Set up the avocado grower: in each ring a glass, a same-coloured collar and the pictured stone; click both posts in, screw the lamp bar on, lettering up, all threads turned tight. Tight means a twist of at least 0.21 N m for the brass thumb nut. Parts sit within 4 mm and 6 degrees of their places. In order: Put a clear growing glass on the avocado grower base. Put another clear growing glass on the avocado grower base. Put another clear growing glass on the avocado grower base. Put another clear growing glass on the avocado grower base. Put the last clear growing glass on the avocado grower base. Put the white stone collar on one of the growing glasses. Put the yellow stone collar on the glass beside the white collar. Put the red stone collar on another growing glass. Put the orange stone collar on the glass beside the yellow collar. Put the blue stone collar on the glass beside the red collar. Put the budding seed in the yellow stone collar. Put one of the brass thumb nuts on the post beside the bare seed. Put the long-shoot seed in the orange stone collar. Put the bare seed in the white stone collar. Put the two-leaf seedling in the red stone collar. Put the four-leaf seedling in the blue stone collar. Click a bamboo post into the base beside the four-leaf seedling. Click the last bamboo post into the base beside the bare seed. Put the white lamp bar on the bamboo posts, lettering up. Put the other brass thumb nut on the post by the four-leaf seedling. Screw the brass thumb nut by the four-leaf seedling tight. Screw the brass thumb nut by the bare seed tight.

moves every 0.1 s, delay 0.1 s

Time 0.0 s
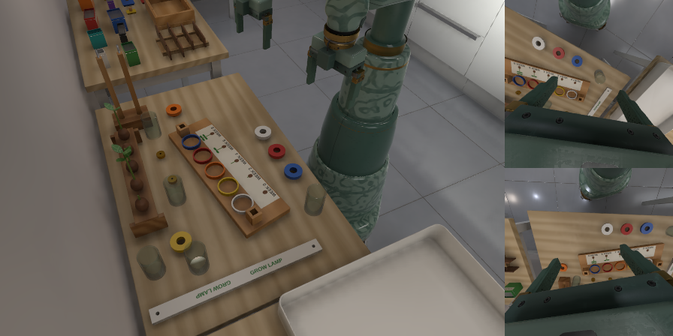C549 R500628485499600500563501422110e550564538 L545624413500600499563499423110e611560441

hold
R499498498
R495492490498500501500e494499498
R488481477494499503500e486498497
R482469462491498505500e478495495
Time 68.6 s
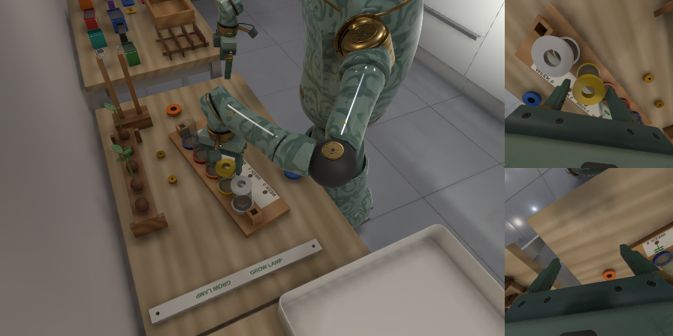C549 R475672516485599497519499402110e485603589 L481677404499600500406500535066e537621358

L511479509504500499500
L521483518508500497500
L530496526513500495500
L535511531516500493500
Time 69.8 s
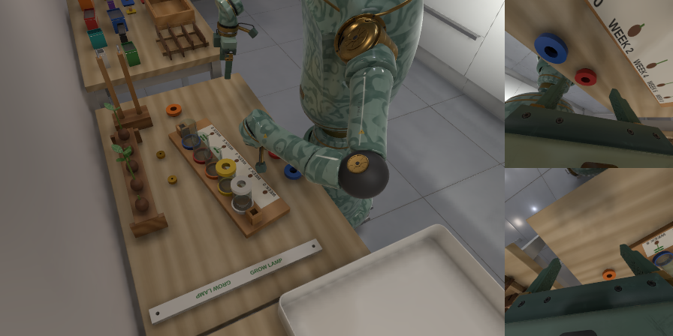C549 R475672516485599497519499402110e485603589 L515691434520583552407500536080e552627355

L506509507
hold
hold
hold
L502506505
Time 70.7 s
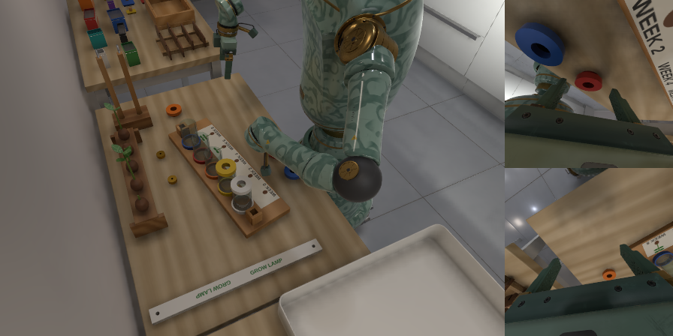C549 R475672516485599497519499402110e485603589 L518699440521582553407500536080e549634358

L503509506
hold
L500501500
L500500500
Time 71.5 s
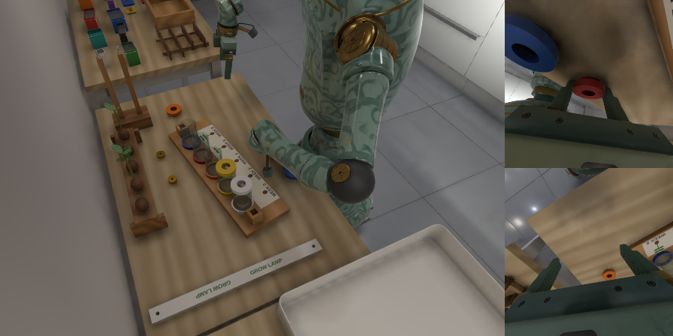C549 R475672516485599497519499402110e485603589 L519703443521582553407500536051e549635359

L500495500500500501490
L499487500500500501490
L492477499500496500500
L480468498499491500500
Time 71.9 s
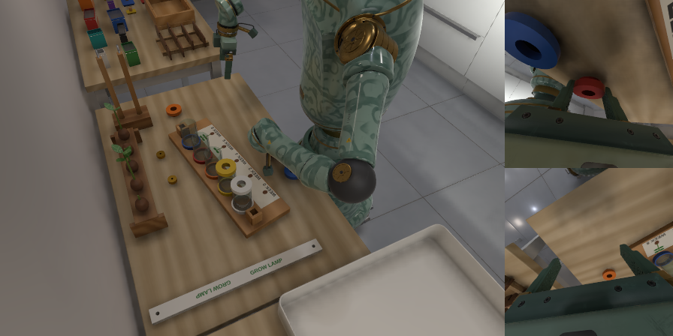C549 R475672516485599497519499402110e485603589 L518699442520583553407499536051e549633358

L469464497498486500500
L462464497497483501500
L458467496497482501500
L457470495497482501500
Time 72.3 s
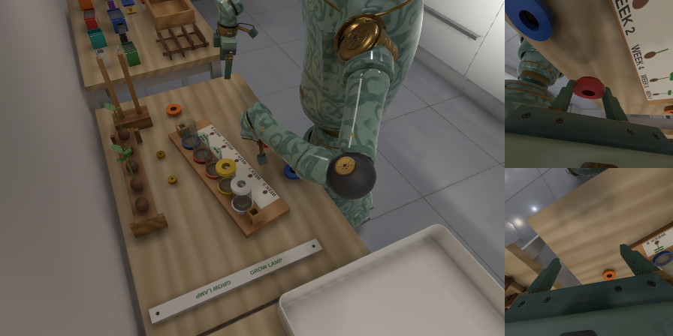C549 R475672516485599497519499402110e485603589 L505685441508585553401499515051e545628357

L455473495497482500500
L453477495497482500500
L450481494497482500500
L449485493497481500500
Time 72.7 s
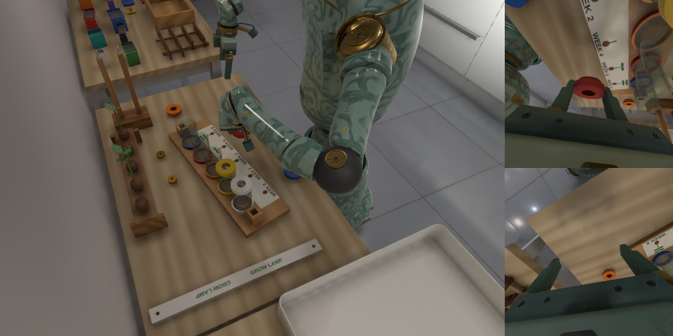C549 R475672516485599497519499402110e485603589 L485674439494587550401500489051e536626359

L449490493497482500500
L449494493497483500500
L459501495497486500500
L475509497498491500500
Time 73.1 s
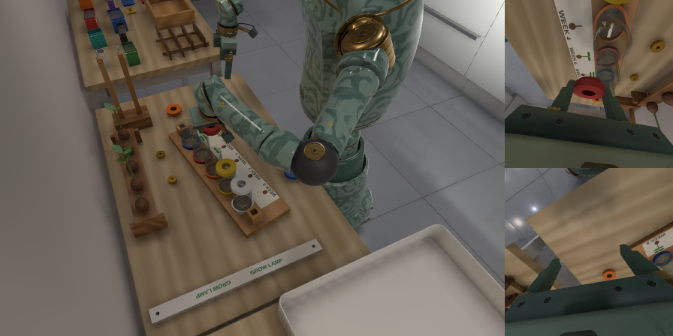C549 R475672516485599497519499402110e485603589 L462671436483589543407500462051e526626365

L490511498
L498507499
hold
hold
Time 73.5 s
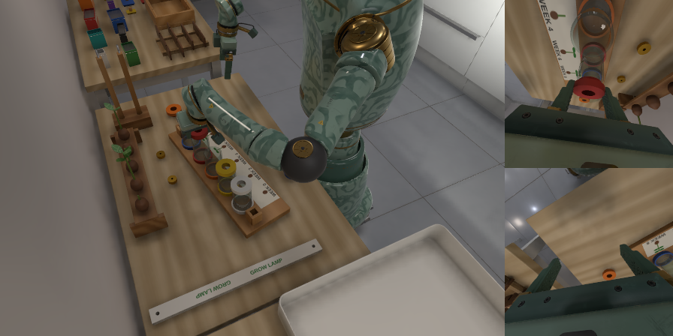C549 R475672516485599497519499402110e485603589 L460674435481589541409500460051e525627366

hold
L500501500
L500502500
L501504500
L501504500
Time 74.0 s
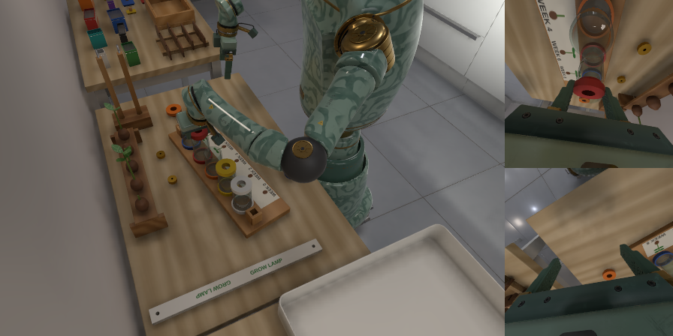C549 R475672516485599497519499402110e485603589 L459675435481589541409500460051e525628366

L501504500
L500503501
L500503502502500501500
L500503501505500502500
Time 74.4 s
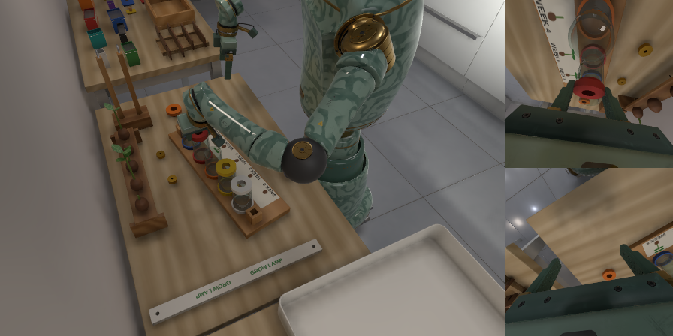C549 R475672516485599497519499402110e485603589 L459676436481589542408500460051e525629366

L501502499508500504500
L501502499509500504500
L501503499507500503500
L500499500497500498500
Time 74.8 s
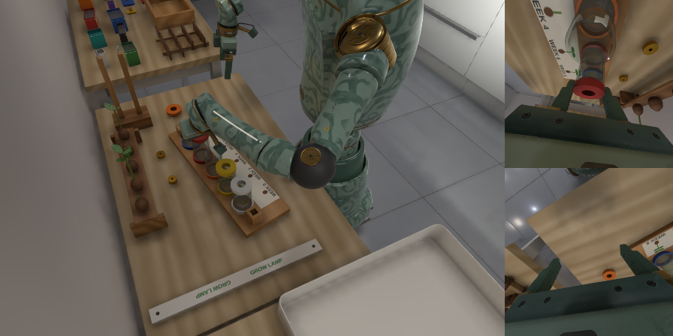C549 R475672516485599497519499402110e485603589 L460677435477582552408500460051e530631364

hold
hold
hold
L501499500
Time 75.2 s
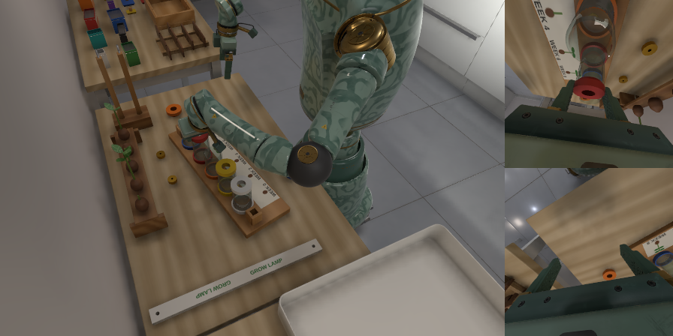C549 R475672516485599497519499402110e485603589 L459677435479585548408500460051e528630365

hold
L500500501501500501500
L500500500502500502500
L501501499503500502500
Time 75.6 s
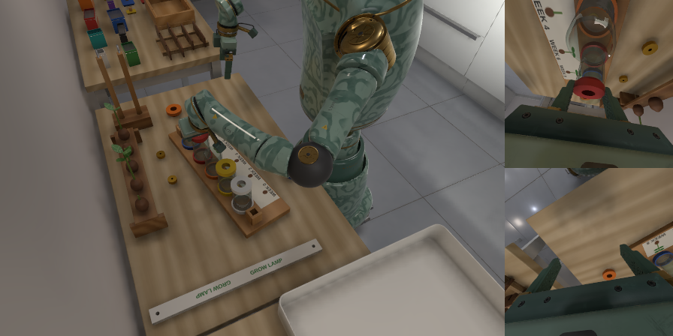C549 R475672516485599497519499402110e485603589 L459677436478585549408500460051e529630365

L501502499503500502500
L501503500503499502500
hold
L500503500500500500515
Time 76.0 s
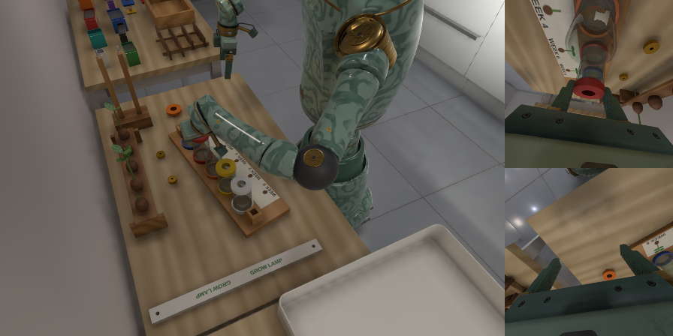C549 R475672516485599497519499402110e485603589 L460677435475582552409499459051e531631364

hold
L500503500
hold
hold
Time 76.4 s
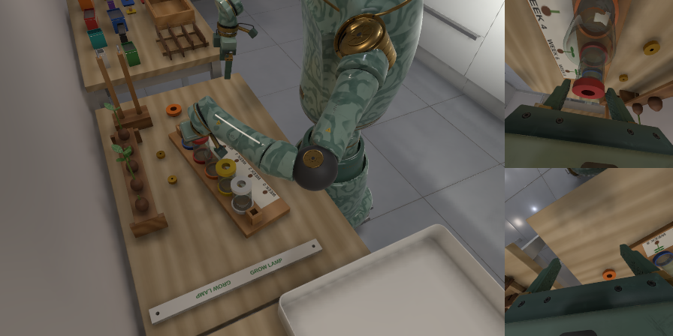C549 R475672516485599497519499402110e485603589 L460678435476582552409499459066e531631364

hold
hold
L503491495
L504484494500499500514
L498481507500494500500
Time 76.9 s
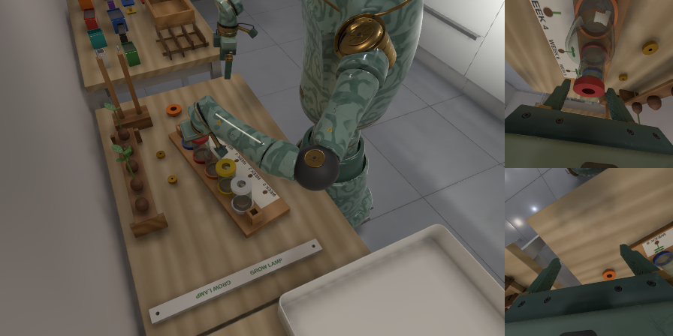C549 R475672516485599497519499402110e485603589 L460675434476582552409499459080e532630363

L489485526500488500500
L482493542500484500500
L479500549500482500500
L478506551500481500500
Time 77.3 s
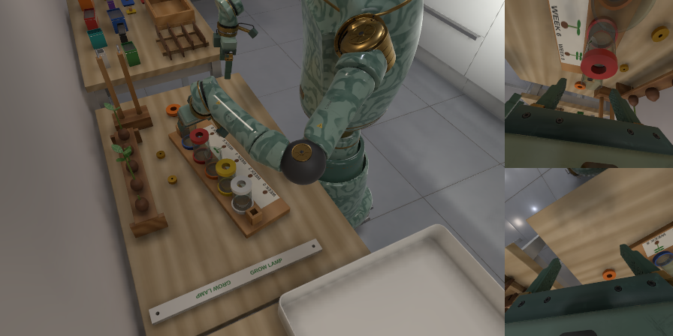C549 R475672516485599497519499402110e485603589 L454671449466582546419499441080e521632370

L478510552501481500500
L479514552501481501500
L479518550500481501500
L480522549500482501500
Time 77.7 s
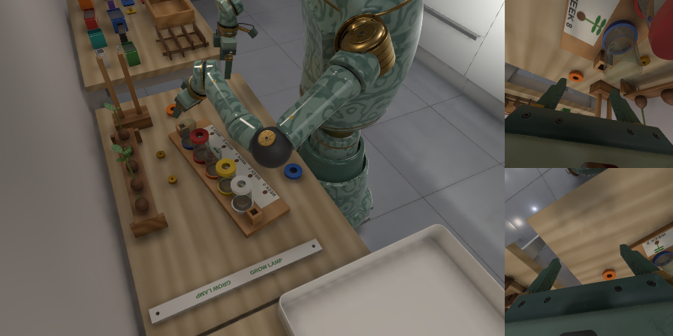C549 R475672516485599497519499402110e485603589 L445677470455582536438500421080e507638389

L480524547500482500500
L482526544500482500500
L483526541500484501500
L486523529500489501500
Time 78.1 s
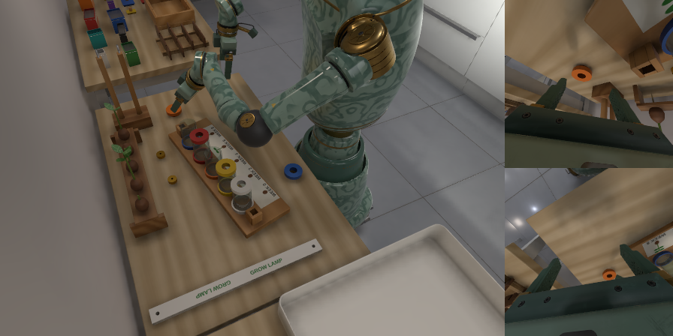C549 R475672516485599497519499402110e485603589 L436689490447582523461501408080e500645412

L489518516500494500500
L494511505
hold
hold
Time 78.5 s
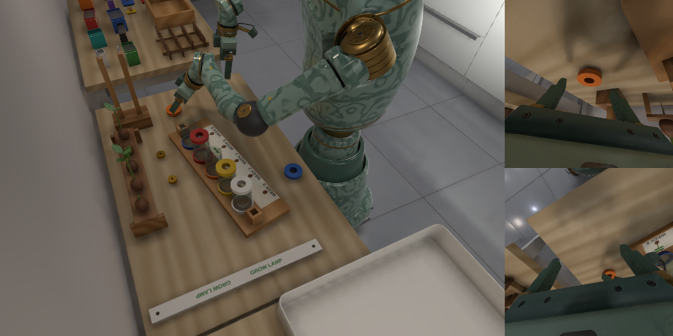C549 R475672516485599497519499402110e485603589 L433692493446582521464501407080e500647419

hold
L496507501
L491515503
L488520505
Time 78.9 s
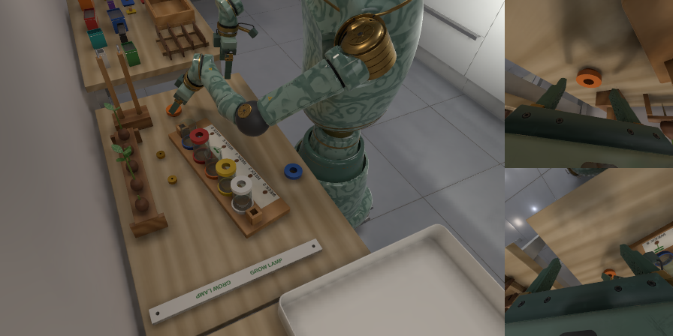C549 R475672516485599497519499402110e485603589 L432696493446582521464501407080e500648421

L487520505499500501500
L490516504
L494509502
L497503501
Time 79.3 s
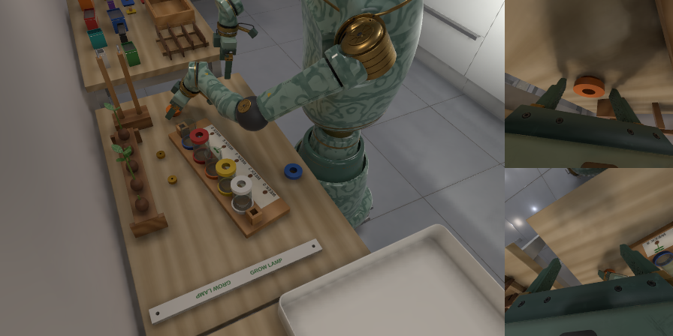C549 R475672516485599497519499402110e485603589 L427703495446582520464500407080e500648427

hold
L500499500
L500499499500500500460
L500499499500500500460
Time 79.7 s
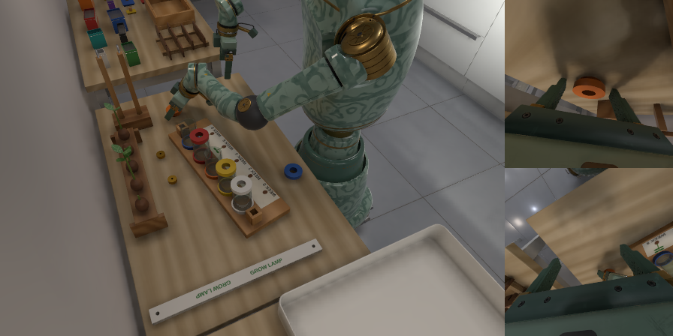C549 R475672516485599497519499402110e485603589 L427703495446582520464500407055e500648427

L501499500500500500460
L501500500500500500490
L501498500500500500490
L501490499500500500490
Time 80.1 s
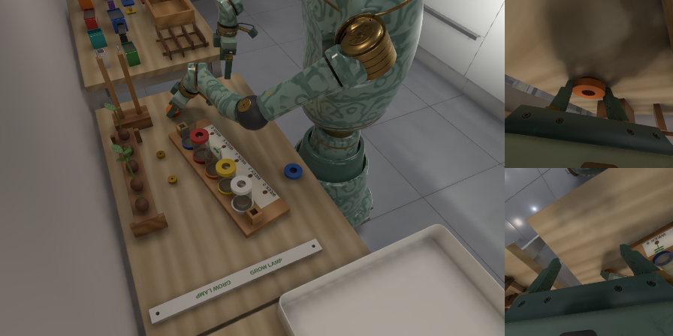C549 R475672516485599497519499402110e485603589 L427703495446582520464500407054e500648427

L502481496501502500500
L508472486501507501500e497490469
L515467473501512502500
L521465465501516501500
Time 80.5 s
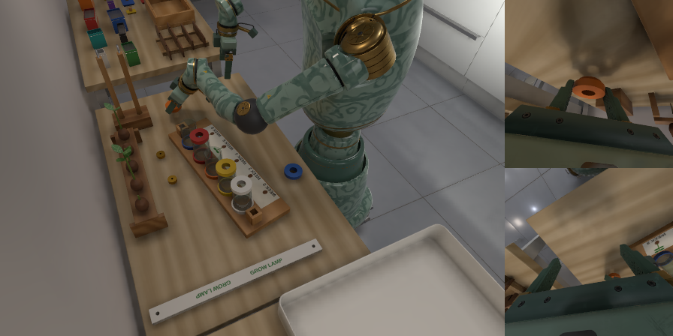C549 R475672516485599496519499402110e485603589 L430692489447580526456500410054e500645415

L523466462501517501500
L523468461501518501500
L523468460501518502500
L525471458502519502500
